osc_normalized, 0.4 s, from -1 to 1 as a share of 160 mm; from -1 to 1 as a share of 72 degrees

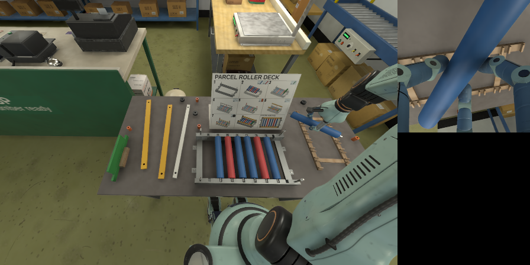R 397 -325 130, 16 -11 -98, 80 -56 20, 36, tips 0 -28 147, 21 14 146, -21 14 146. Base. Head 1 60. Camera 40 211 645, 50 1 -87, 2 -100 0

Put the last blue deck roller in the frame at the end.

[-0.150, 0.471, 0.087, 0.002, -0.003, -0.220, 0.69, 0.000, 0.000, 0.000, 0.000, 0.000, 0.000, 0.000, 0.000, 0.000, 0.000, 0.000, 0.000, 0.000, 0.000]
